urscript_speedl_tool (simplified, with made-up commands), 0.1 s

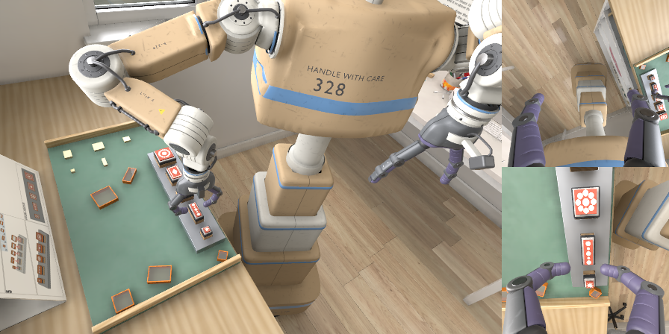R -45 687 453, 0 100 0, 90 0 43, 41, tips 0 -29 130, 0 29 131. L 362 381 361, 0 100 0, -100 0 -10, 126, tips 0 75 146, 0 -74 147. Base. Camera 767, 11 74 67, 99 -15 0

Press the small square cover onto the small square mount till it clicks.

right: speedl(in_tool([-0.209, 0.055, 0.044, -0.03, 0.00, 0.07]), a=5)
right: rq_move(171)
right: set_thumb([0.000, 0.000, 0.000])
right: set_index([0.000, 0.000, 0.000])
left: speedl(in_tool([0.000, 0.000, 0.000, 0.00, 0.00, 0.00]), a=5)
left: rq_move(0)
left: set_thumb([0.000, 0.000, 0.000])
left: set_index([0.000, 0.000, 0.000])
set_base([0.000, 0.000, 0.00])
